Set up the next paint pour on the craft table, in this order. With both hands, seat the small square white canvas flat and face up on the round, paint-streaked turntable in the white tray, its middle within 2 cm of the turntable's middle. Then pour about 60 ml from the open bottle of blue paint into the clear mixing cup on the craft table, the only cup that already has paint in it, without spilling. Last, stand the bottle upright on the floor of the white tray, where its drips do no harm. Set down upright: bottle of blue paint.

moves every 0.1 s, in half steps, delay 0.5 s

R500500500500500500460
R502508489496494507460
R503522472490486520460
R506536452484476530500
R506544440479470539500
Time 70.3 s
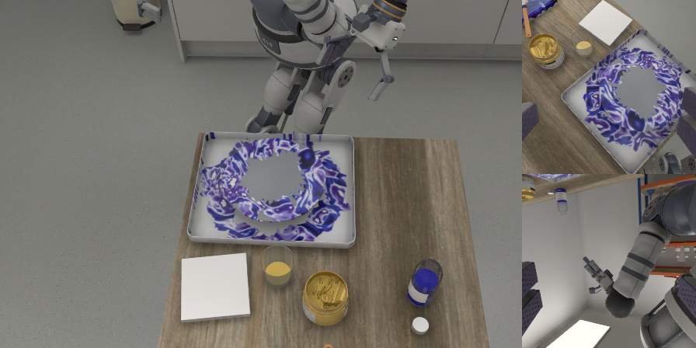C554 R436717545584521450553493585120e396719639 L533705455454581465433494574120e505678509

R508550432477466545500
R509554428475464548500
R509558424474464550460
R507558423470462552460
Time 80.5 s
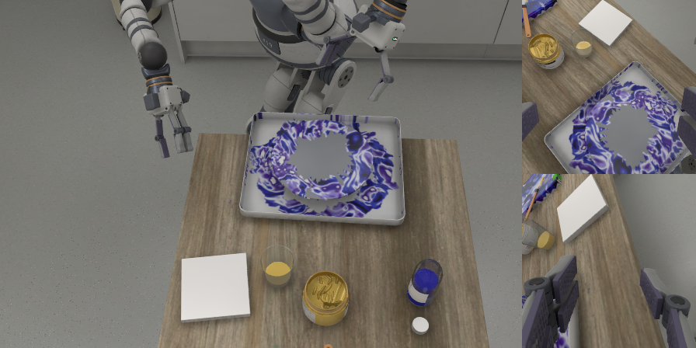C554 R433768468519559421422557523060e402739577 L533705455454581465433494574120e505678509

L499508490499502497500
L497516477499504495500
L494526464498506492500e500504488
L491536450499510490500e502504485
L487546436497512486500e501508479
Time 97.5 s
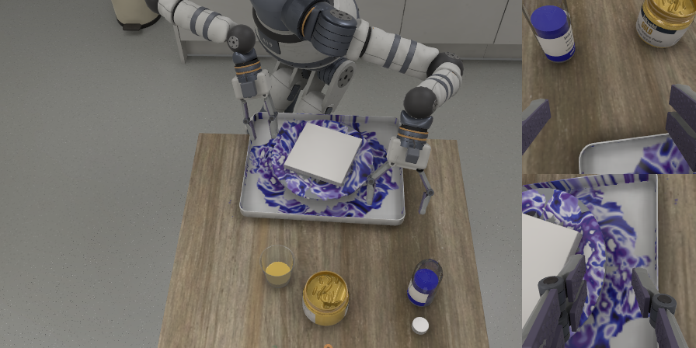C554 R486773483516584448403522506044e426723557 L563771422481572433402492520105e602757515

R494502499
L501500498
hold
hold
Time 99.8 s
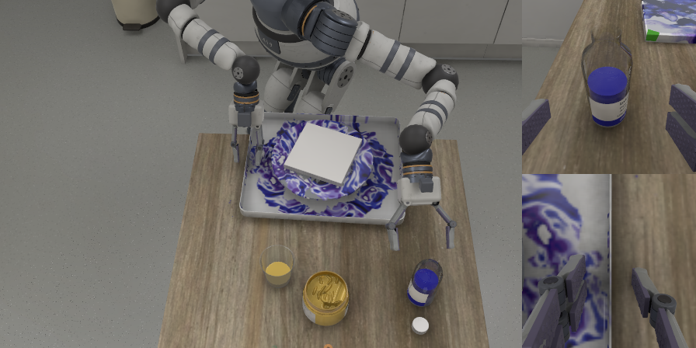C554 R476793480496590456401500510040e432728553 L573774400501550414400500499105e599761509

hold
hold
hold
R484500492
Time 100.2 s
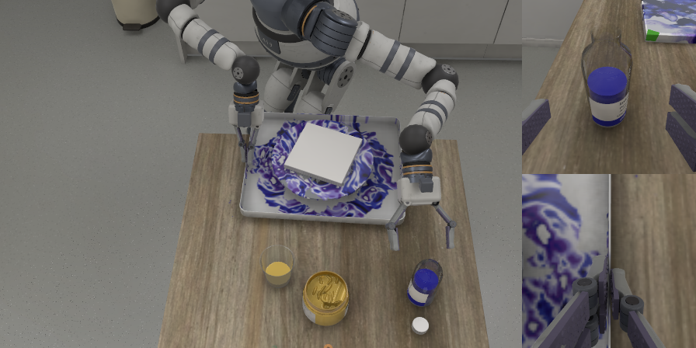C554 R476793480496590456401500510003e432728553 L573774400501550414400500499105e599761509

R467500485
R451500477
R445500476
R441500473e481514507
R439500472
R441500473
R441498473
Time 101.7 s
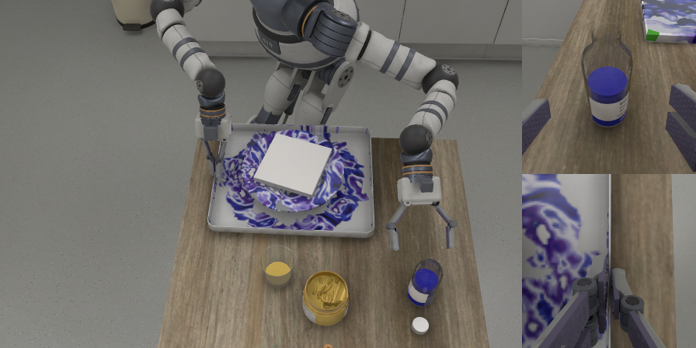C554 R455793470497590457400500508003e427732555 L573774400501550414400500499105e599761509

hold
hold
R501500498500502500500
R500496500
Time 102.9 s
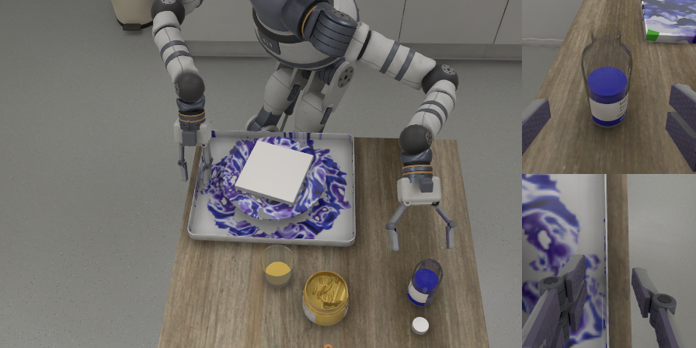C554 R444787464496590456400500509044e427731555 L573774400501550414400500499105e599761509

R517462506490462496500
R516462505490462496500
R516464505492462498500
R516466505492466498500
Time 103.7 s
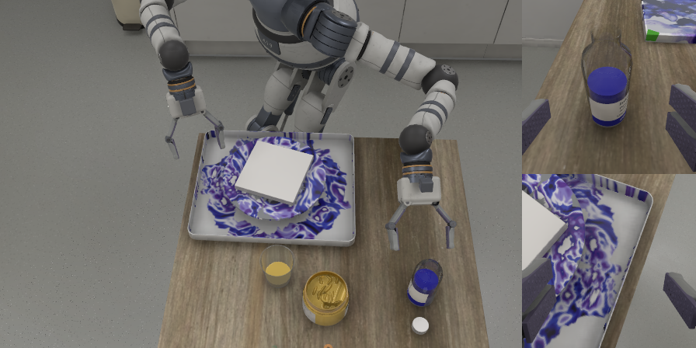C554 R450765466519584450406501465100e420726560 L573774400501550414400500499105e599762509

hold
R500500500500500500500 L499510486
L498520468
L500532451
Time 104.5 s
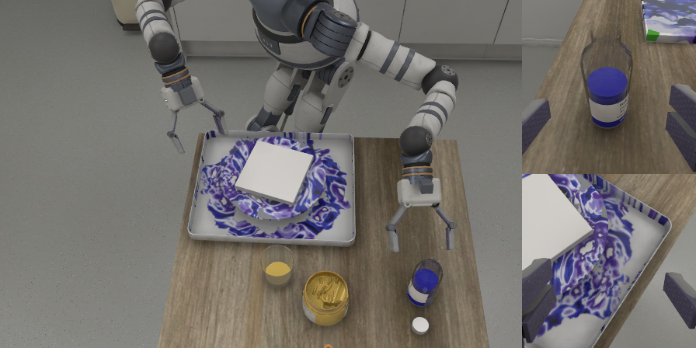C554 R452760467529582450414500449100e420726560 L573775398501550414400500499105e599761509

L500518469
L499510483
L500504493
hold
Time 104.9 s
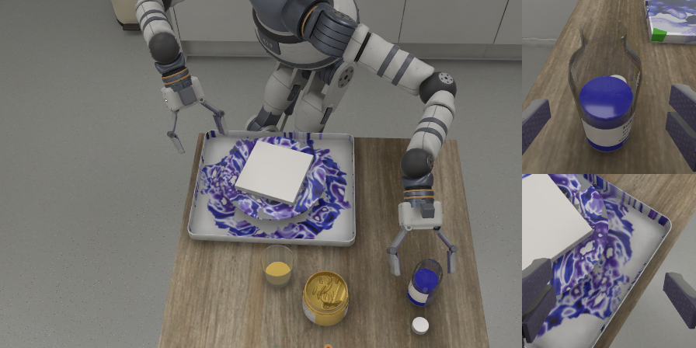C554 R452760467529582450414500449100e419726561 L573782387501551414400500499105e596760501

L500500500499500502460
L500500500500500500460
L500500500500500500460
L500500500
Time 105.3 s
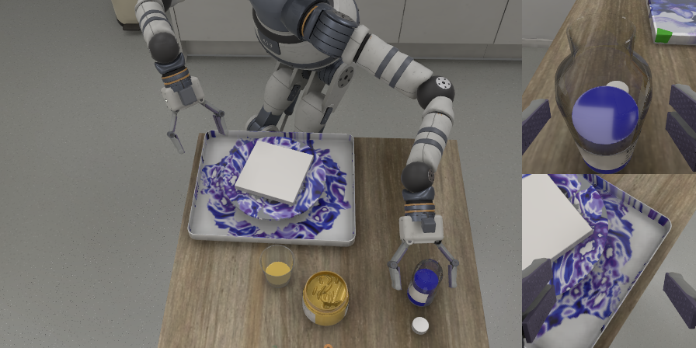C554 R452760467529582450414500449100e419726561 L573785382501550414400500499105e594758496

hold
L500500500500500500460
L500500500500500500471
hold
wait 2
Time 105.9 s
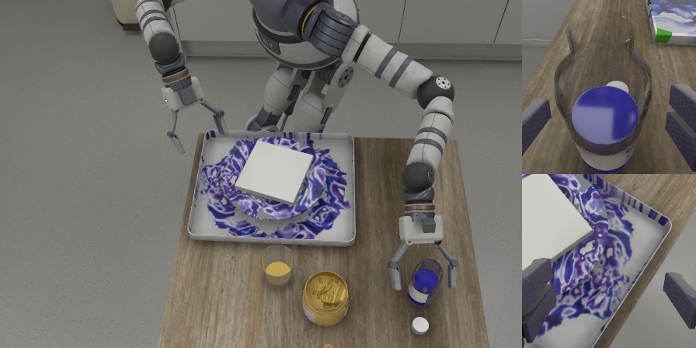C554 R452760467529582450414500449100e420726560 L573785382501550413400500499090e594758496

L500498500
L500482500500500500495
L500464500
L499452502
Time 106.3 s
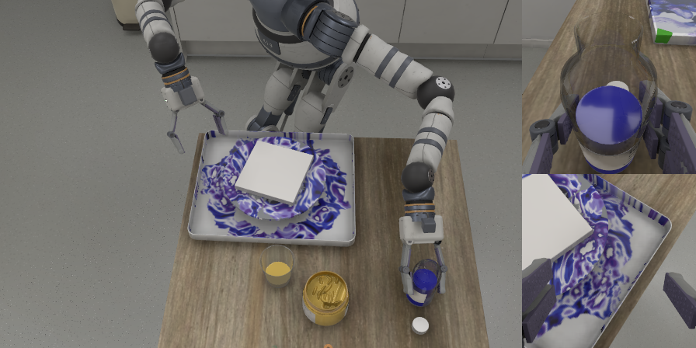C554 R452760467529582450414500449100e420726560 L573785382501550413400500499055e594758496

L499456502
L500472500
hold
hold
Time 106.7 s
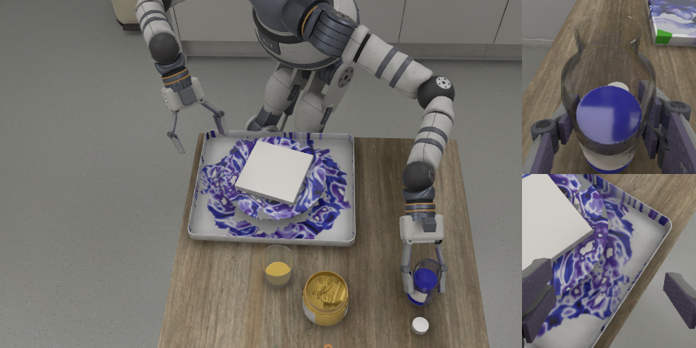C554 R452760467529582450414500449100e420726560 L573783382501550414400500499054e594758496

hold
L482492506503506495500
L463486515506512490500
L439478524510518483500
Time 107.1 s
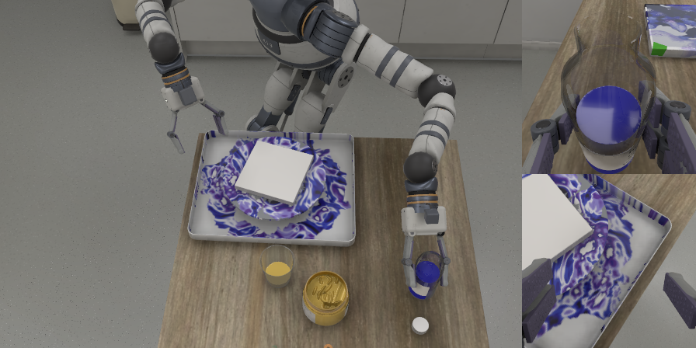C554 R452760467529582450414500449100e420726560 L573776382501550414400500499054e594756496

L426474530513522480500
L416474531514526478500
L412478533515528476500
L411484535517530475500
L411488535517530475500
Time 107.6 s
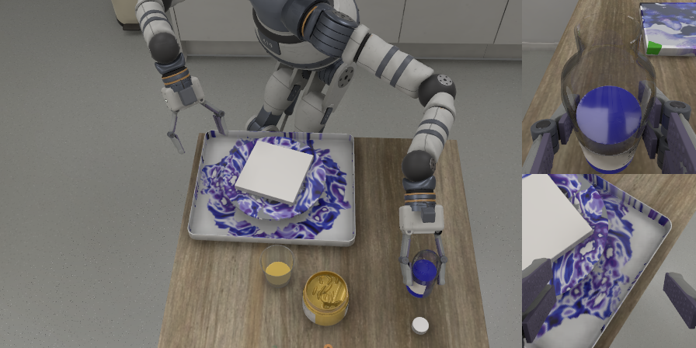C554 R452760467529582450414500449100e420726560 L570775383499552414400503502054e594756495

L411496535517528475500
L411502535516528474500
L414510534516528474500
L416514533517528475500
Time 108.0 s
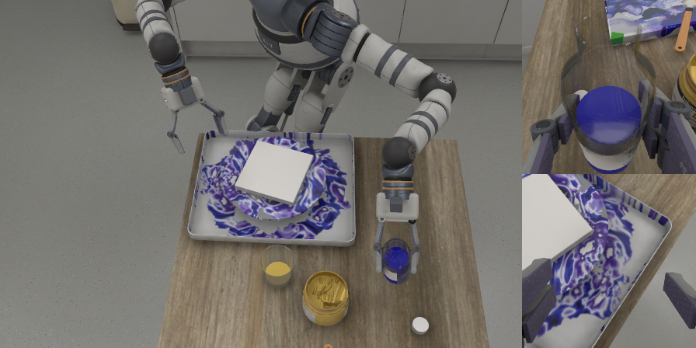C554 R452760467529582450414500449100e420726560 L553770390494561421404518521054e591750490

L426516530516524474500
L436514524516520470500
L454510519515514467500
L467506512515510464500
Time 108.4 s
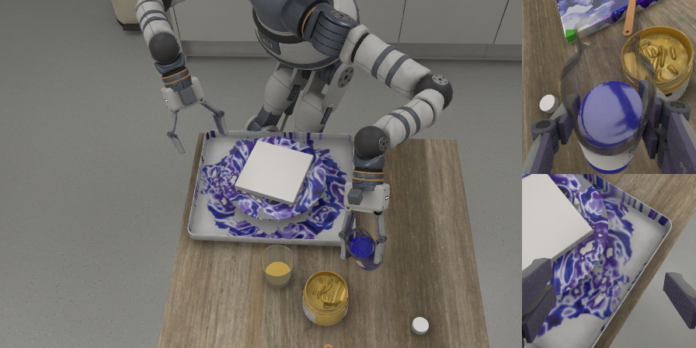C554 R452760467529582450414500449100e420726560 L536770396491570429414530541054e586745483

L480502506513506463500
L489500503511502462500
L495498501510500461500
L496496500510500461500
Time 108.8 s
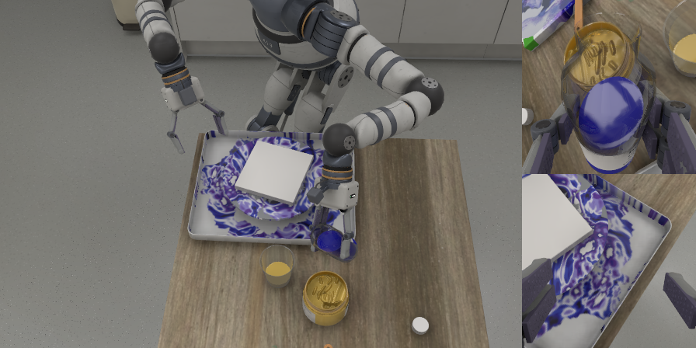C554 R452760467529582450414500449100e420726560 L524773401494578438426538556054e580741477

L494496499510500461500
L494496499510500461500
L494496499510500461500
L492494498509500463500
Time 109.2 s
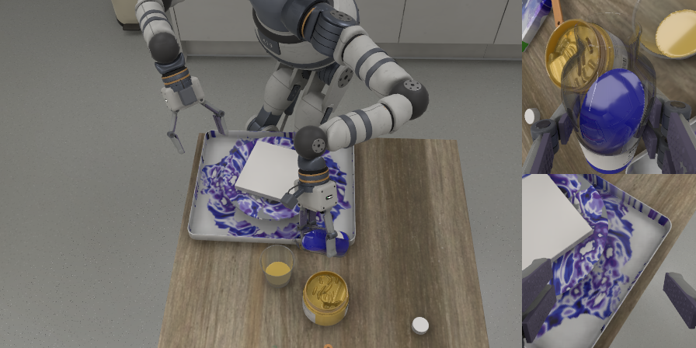C554 R452760467529582450414500449100e420726560 L519774402513583446441550563054e566734469

L492492498509500463500
L493490500507500465500
L495492501508500472500
L497492501505500480500
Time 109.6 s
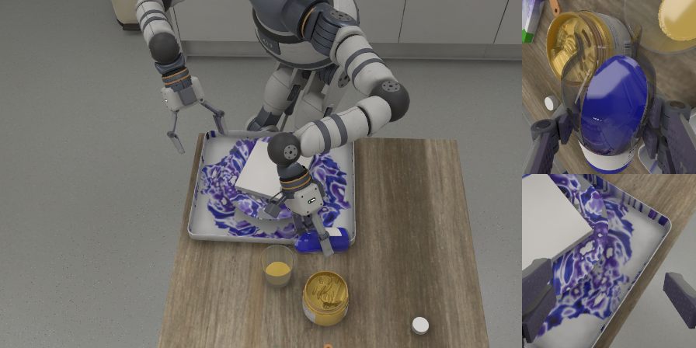C554 R452760467529582450414500449100e420726560 L518773402535581452456559567054e554730465

hold
hold
hold
hold
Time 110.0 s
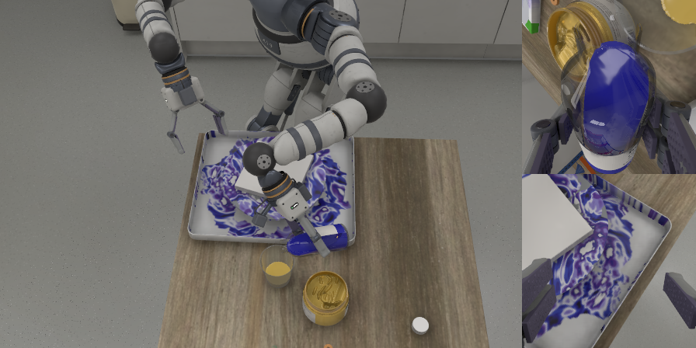C554 R452760467529582450414500449100e420726560 L516772402553573457470564571054e542728463

L498496499501500494500
L497494501503500488500
hold
hold
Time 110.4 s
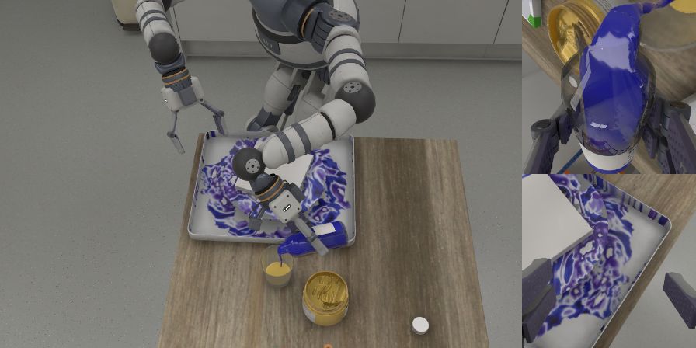C554 R452760467529582450414500449100e420726560 L516772402558570459474564572054e539728462

hold
hold
R500500500
hold
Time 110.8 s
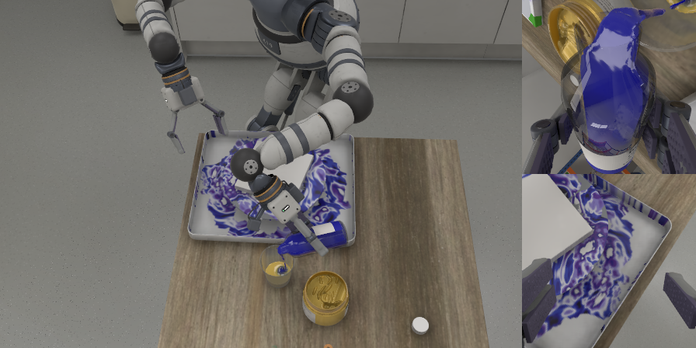C554 R452760467529582450414500449100e420726560 L516771402560568459476564573054e537728462

hold
hold
hold
hold
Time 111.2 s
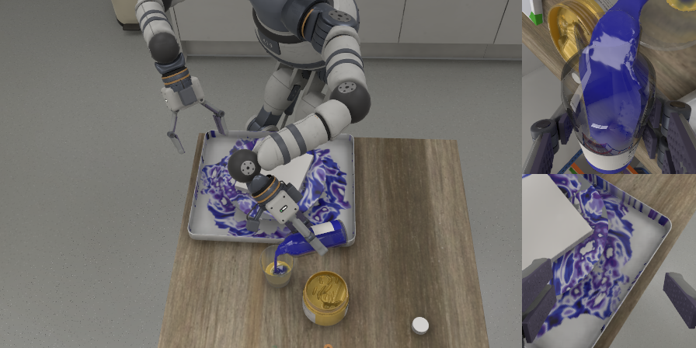C554 R452760467529582450414500449100e420726560 L516771402562567459478564573054e537728462

hold
hold
hold
L500498500501500498500
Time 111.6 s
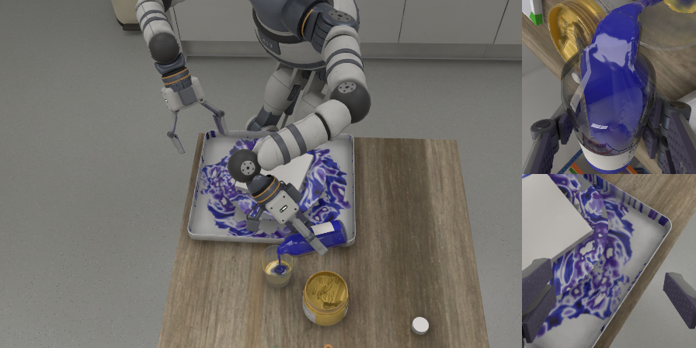C554 R452760467529582450414500449100e420726560 L516771402562568459478564573054e537728462

hold
hold
hold
L500498500499500497500
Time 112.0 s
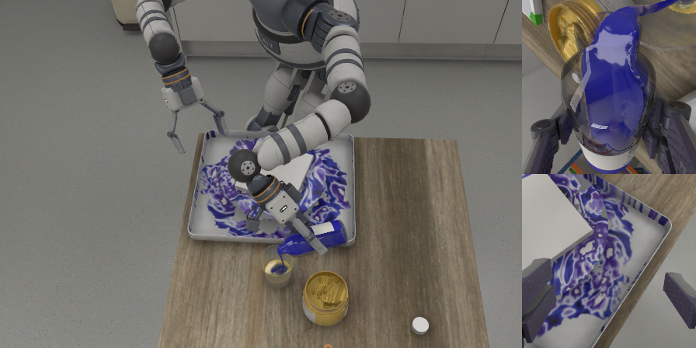C554 R452760467529582450414500449100e420726560 L516771402562568459478564573054e537728462

L498498499500500496500
hold
hold
hold
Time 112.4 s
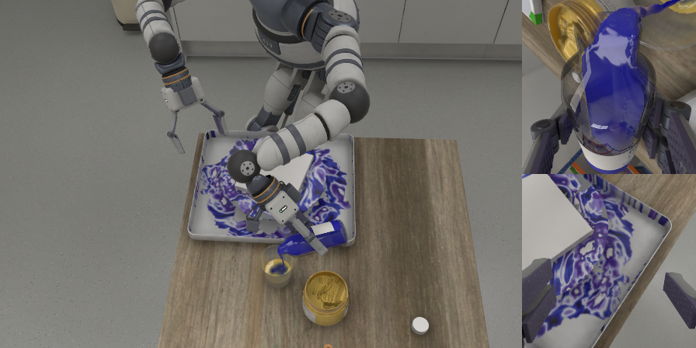C554 R452760467529582450414500449100e420726560 L516771402562567460478564574054e536728462

hold
hold
L500498500501500498500
hold
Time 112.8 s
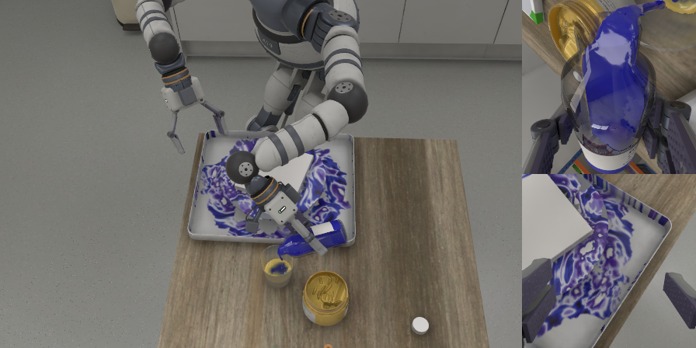C554 R452760467529582450414500449100e420726560 L516771401563566460479564574054e535728462

hold
hold
hold
hold
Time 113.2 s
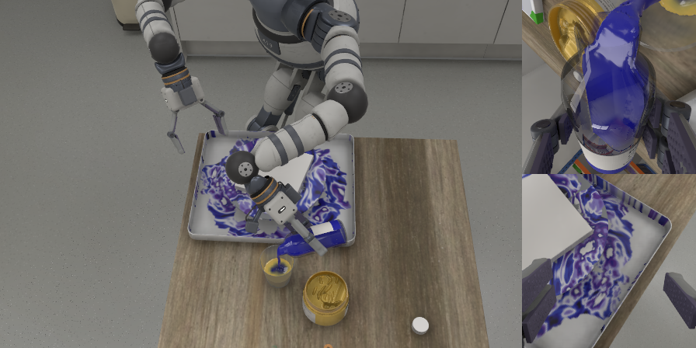C554 R452760467529582450414500449100e420726560 L516771401563566460479564574054e535728462

hold
hold
hold
hold
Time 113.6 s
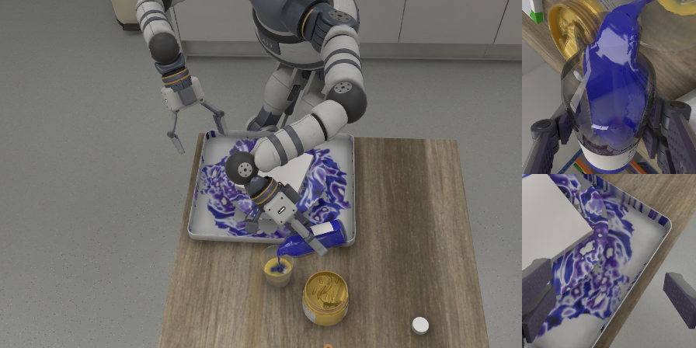C554 R452760467529582450414500449100e420726560 L516771401564566460480564574054e535728462

L502502501498500508500
L502504501495500520500
L504508500491500530500
L506510501490500536500
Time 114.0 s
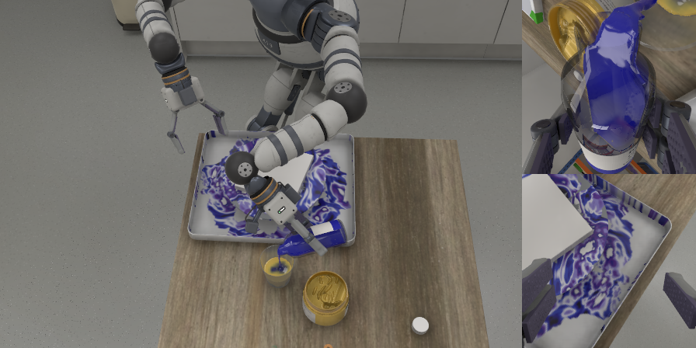C554 R452760467529582450414500449100e420726560 L516771401564566460480564574054e535728462

L508510502490500539500
L508506502491500541500
L508504502491500541500
L508502502490500539500
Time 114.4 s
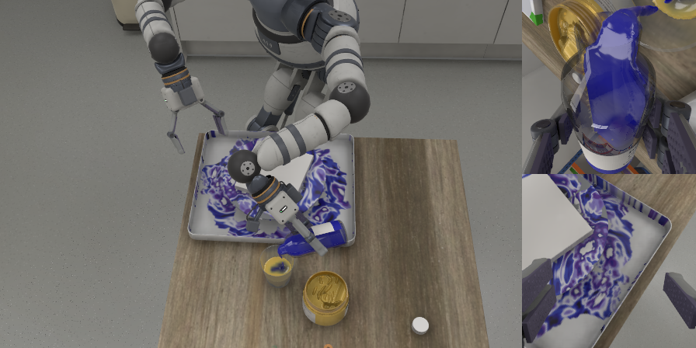C554 R452760467529582450414500449100e420726560 L516771401558570458475564572054e540728463

L505502503490500539500
L505502503490500539500
L503502502489500540500
L504500500489500540500
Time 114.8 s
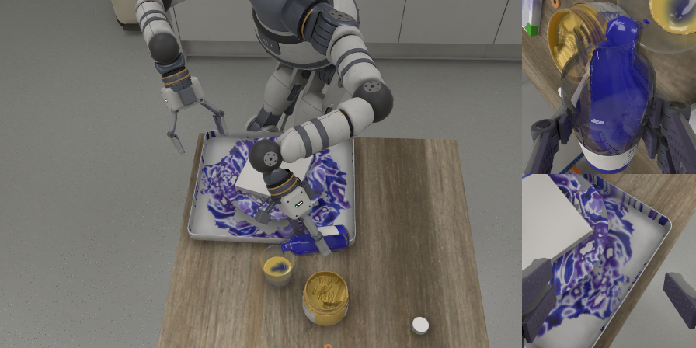C554 R452760467529582450414500449100e420726560 L517773402541578454461561568054e551729464

L505498503492504540500
L505498508493508538500
L505496515497514536500
L506496520500520535500
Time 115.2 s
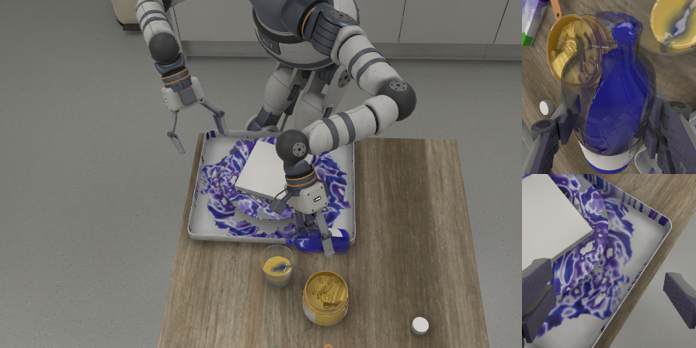C554 R452760467529582450414500449100e420726560 L518774402517583447443552564054e567734469

L506494525503526530500
L508494529505530526500
L506494532505534522500
L506494532506536520500e532520536
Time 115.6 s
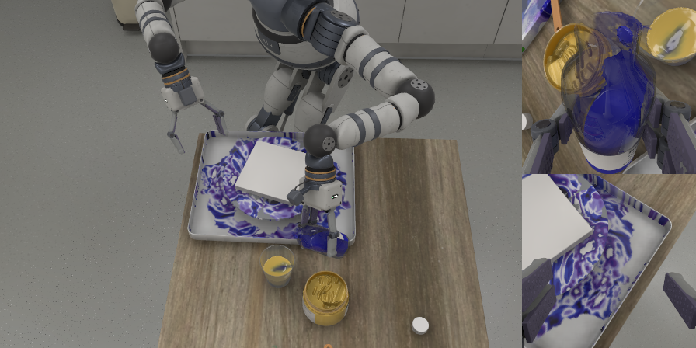C554 R452760467529582450414500449100e420726560 L519774403496582442434541563054e576739474

Re500506500 L506494532506536520500
L506494532506536520500
L506494532506534520500
L508494533506536520500
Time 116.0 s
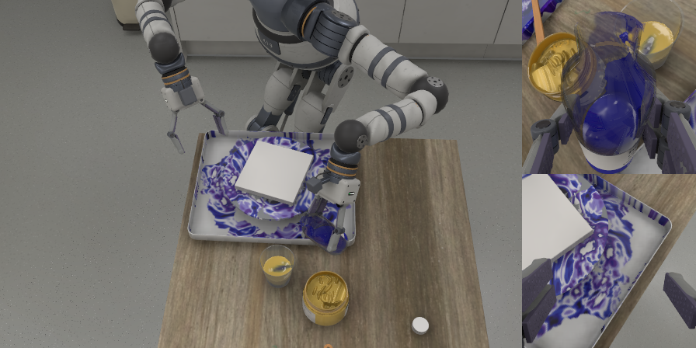C554 R452760467529582450414500449100e420726560 L520773408467578447439525575054e587747485

L508494533506536520500
L505492534505536522500
L505492534506534520500
L507492535506536520500
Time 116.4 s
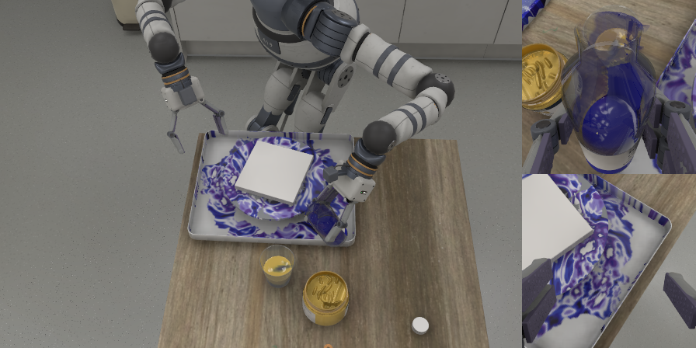C554 R452760467529582450414500449100e420727560 L521771414445573460456515588054e591750490

L508494533506536520500
L508498533506536520500e497492493
L507518530505532519500
L506540525505526515500
